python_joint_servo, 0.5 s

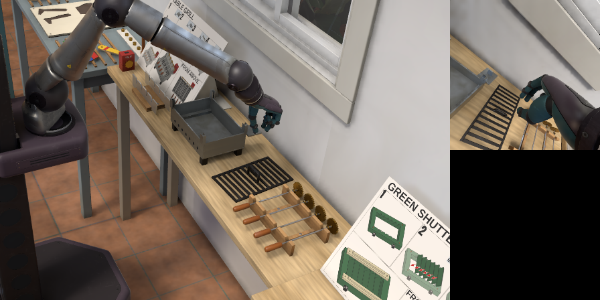R joints 43 36 9 81 30 39 -61, 588 -283 191, 0 0 -100, 100 9 0, 19, tips 15 30 124, 23 64 125, 7 64 125, -10 40 66, -21 39 60. Torso joints 635. Base. Camera -275 -1458 1171, 43 68 -59, 87 -48 8
arm.servo_j([0.750, 0.627, 0.165, 1.413, 0.528, 0.673, -1.073])
arm.gripper.move(0.019)
arm.move_thumb(0.015, 0.030, 0.124)
arm.move_index(0.023, 0.064, 0.125)
arm.move_middle(0.007, 0.064, 0.125)
arm.move_ring(-0.010, 0.040, 0.066)
arm.move_little(-0.021, 0.039, 0.060)
torso.move(0.635)
base.move(0.000, 0.000, 0.000)

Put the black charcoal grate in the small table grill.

arm.servo_j([0.751, 0.633, 0.168, 1.418, 0.532, 0.664, -1.079])
arm.move_thumb(0.015, 0.030, 0.125)
arm.move_middle(0.007, 0.064, 0.126)
arm.move_little(-0.021, 0.038, 0.059)
torso.move(0.583)
